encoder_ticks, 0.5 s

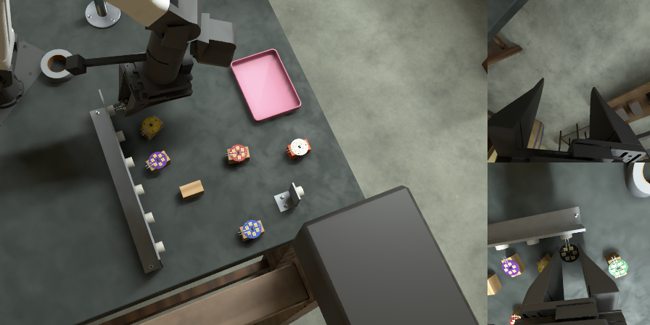R joints 28 15 113 67 97 -22, 270 -230 836, -17 -22 -96, -78 63 -1, 29. L joints 1 28 72 83 89 4, 399 291 913, -5 -2 -100, -7 100 -1, 75. Camera 599 -540 1717, -11 34 -94, 88 47 6
2365,2214,3332,2811,3147,1793,29,2054,2365,2868,2992,3061,2097,75

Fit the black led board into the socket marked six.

2360,2201,3344,2803,3144,1793,19,2054,2365,2868,2992,3061,2097,75
